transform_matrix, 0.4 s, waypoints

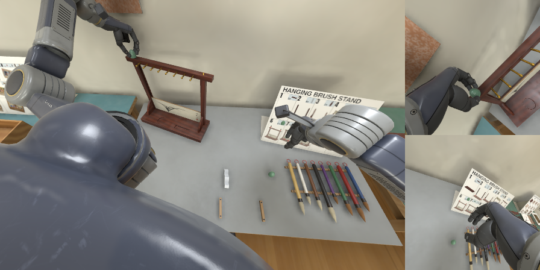R 443 -78 281, -1 0 -100, 100 0 -1, 28, tips 15 25 125, 24 68 126, 6 68 126, -10 40 66, -22 39 60. L 439 642 370, -1 0 -100, -100 3 1, 18, tips 16 -30 124, 24 -62 125, 6 -64 125, -10 -41 57, -21 -42 51. Base. Head 34 57. Camera 91 40 674, 45 30 -84, 55 -83 0
right matrix: -0.001 1.000 -0.008 0.443 1.000 0.001 0.003 -0.078 0.003 -0.008 -1.000 0.281; gripper: 0.028; thumb: 0.015 0.025 0.125; index: 0.024 0.068 0.126; middle: 0.006 0.068 0.126; ring: -0.010 0.040 0.066; little: -0.022 0.039 0.060
left matrix: -0.034 -0.999 -0.008 0.439 -0.999 0.034 0.002 0.642 -0.002 0.008 -1.000 0.370; gripper: 0.018; thumb: 0.016 -0.030 0.124; index: 0.024 -0.062 0.125; middle: 0.006 -0.064 0.125; ring: -0.010 -0.041 0.057; little: -0.021 -0.042 0.051
base: 0.000 0.000 0.000
head: 0.585 1.001

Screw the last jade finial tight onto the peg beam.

right matrix: -0.001 1.000 -0.007 0.443 1.000 0.001 0.004 -0.078 0.004 -0.007 -1.000 0.280; little: -0.021 0.039 0.060
left matrix: -0.390 -0.921 -0.002 0.440 -0.921 0.390 0.002 0.642 -0.001 0.002 -1.000 0.370; gripper: 0.020; thumb: 0.016 -0.028 0.124; index: 0.024 -0.063 0.125; middle: 0.006 -0.065 0.125; ring: -0.009 -0.041 0.058
base: 0.000 0.000 -0.001
